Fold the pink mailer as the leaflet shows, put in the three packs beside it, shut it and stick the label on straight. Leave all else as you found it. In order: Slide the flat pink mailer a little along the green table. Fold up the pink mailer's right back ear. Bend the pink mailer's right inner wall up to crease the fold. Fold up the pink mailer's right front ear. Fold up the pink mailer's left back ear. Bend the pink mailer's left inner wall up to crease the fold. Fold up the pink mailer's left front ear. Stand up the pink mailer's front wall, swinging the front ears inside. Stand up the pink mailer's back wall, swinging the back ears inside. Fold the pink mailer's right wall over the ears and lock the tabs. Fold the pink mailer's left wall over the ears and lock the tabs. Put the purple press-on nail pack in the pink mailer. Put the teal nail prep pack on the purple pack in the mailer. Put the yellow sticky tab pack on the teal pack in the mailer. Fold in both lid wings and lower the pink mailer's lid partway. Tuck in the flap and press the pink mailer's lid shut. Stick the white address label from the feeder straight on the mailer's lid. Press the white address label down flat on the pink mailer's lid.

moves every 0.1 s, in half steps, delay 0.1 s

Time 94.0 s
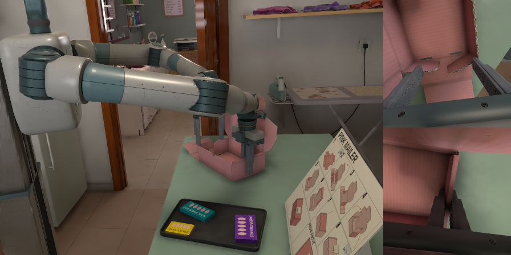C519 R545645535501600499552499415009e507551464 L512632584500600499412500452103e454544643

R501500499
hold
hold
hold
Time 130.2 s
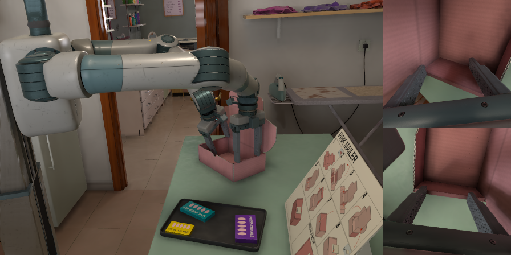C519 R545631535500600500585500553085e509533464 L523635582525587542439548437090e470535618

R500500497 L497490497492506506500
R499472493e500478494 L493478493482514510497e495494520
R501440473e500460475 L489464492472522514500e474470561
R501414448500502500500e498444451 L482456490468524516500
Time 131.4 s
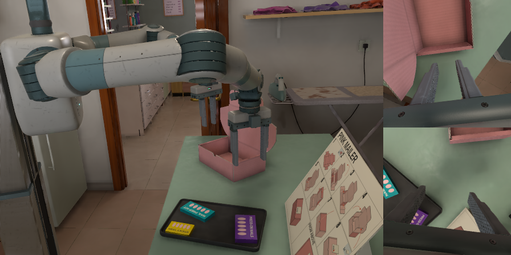C519 R540617497500600500596500529090e503520429 L510612590503600499415502447036e452523647

R472504372500534500500e452504397 L455410585491500497500
R472504372499534501500 L460412584493500496500
R473504373499534501500 L464424571493500496500
R472510374499532501500 L471442555
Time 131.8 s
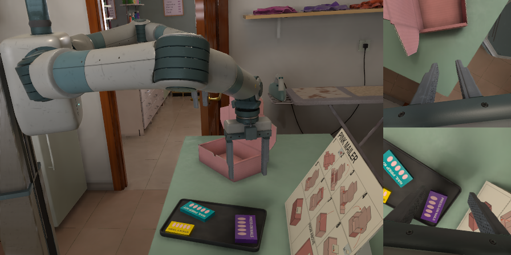C519 R535618474500600500600500508090e493520409 L503596605504600493415500447036e436516661

R475530386500530500500 L482466536
R479552401500526500500e457526441
R485566432499518501500 L499496504500500500500
R493564465
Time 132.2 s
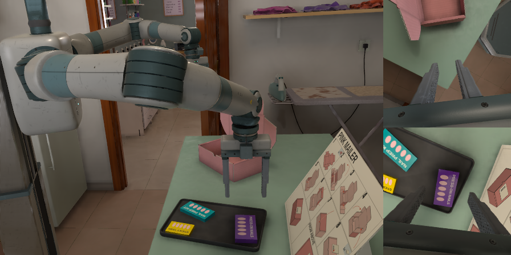C519 R531624455500600501600500490090e483524393 L500590611505599491415500447036e428514667

R494544489
hold
L496498501
hold
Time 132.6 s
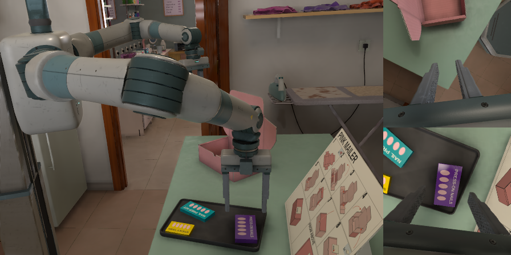C519 R531631452499600500599501488090e482527392 L501590611505599491415500447036e428514667

hold
hold
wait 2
R499496501 L496498501
hold
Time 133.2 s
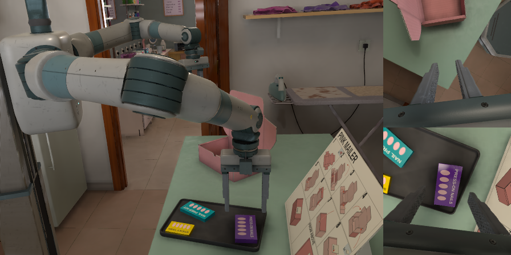C519 R530631452500600500599500488090e482527392 L501590611505599491415500447036e428514667

hold
hold
R497522500501500499478
R499546499
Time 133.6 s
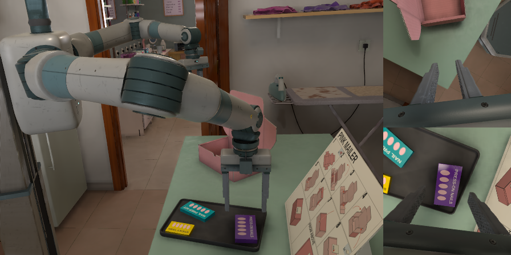C519 R531631452500600500599500488090e482527392 L500590611505599491415500447036e428514667

R497562497
R499560499
R497552500
R497540500
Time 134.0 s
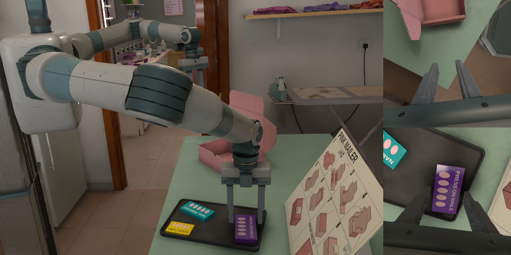C519 R531641452500600500599500488068e483531393 L500590611505599491415500447036e428514667

R496524501
hold
hold
hold
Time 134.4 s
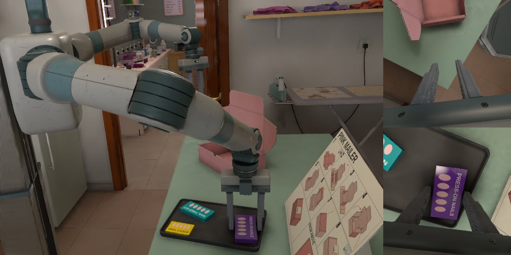C519 R530646452500600500599500488068e484534395 L500590611505599491415500447036e428514667

R497498500500500500497
hold
R499498499500500500497
hold
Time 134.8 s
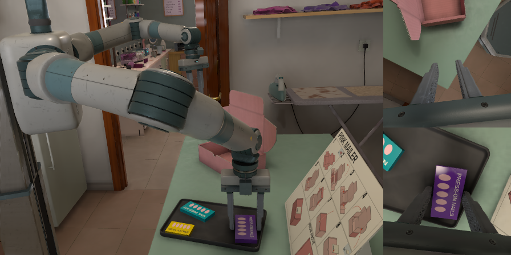C519 R530646452500600501599500488062e484534395 L500590611505599491415500447036e428514667

R499498501499500499497
hold
R499496501500500500497
hold
